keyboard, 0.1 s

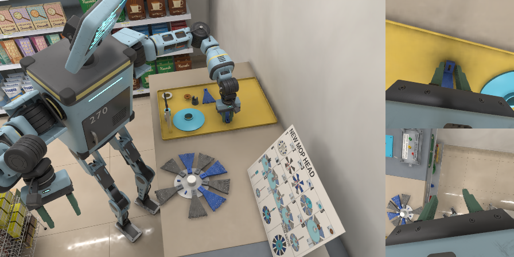R -385 717 370, 17 94 -30, -86 0 -51, 60. L 119 1053 1051, -1 100 0, -99 -1 -16, 26. Base. Camera 1073, -4 73 69, 100 5 0

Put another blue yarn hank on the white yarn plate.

L> x14
